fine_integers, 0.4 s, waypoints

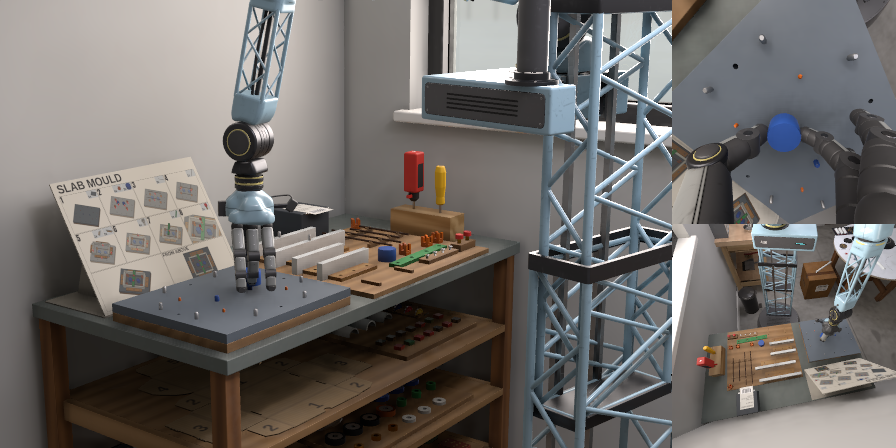R 545 363 941, 0 2 -100, -88 47 1, 37, tips 0 -31 175, 30 95 176, 0 29 178, -30 95 176. Base. Camera -1215 1608 1543, 75 -63 -23, -64 -76 -1
54500,36348,94132,-16128,26877,267,3732,0,-3126,17509,3035,9459,17616,0,2936,17768,-3034,9458,17616,0,0,0

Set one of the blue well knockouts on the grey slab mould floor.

54560,36413,92832,-16113,26841,154,2244,0,-728,16706,3034,9466,17609,0,-466,16370,-3034,9466,17610,26,0,-7
